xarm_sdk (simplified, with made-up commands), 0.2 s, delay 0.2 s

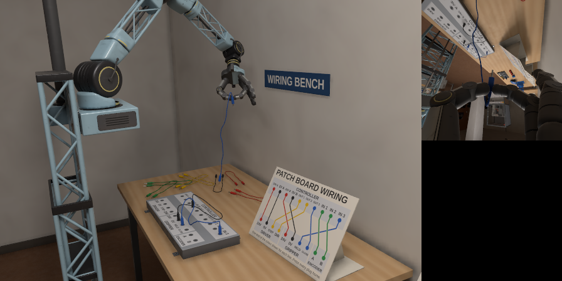R 661 68 522, -33 -55 -76, 85 -52 1, 4, tips 0 -16 159, 30 94 177, 0 11 159, -30 94 176. Base. Camera -149 -1488 765, 39 89 -24, 91 -41 -5
arm.set_servo_cartesian([661.3, 67.5, 522.1, 179.2, 40.2, 58.0])
arm.set_gripper_position(22)
arm.move_thumb(0.0, -16.3, 159.0)
arm.move_index(30.3, 94.2, 176.6)
arm.move_middle(0.0, 11.0, 159.1)
arm.move_ring(-30.3, 94.3, 176.1)
base.move(0.0, 0.0, 0.0)

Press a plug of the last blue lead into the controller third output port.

arm.set_servo_cartesian([668.8, 54.4, 607.6, 180.5, 45.9, 61.2])
arm.set_gripper_position(0)
arm.move_thumb(0.0, 2.0, 146.2)
arm.move_index(30.3, 94.1, 176.7)
arm.move_middle(0.0, -14.1, 141.9)
arm.move_ring(-30.3, 94.4, 176.0)
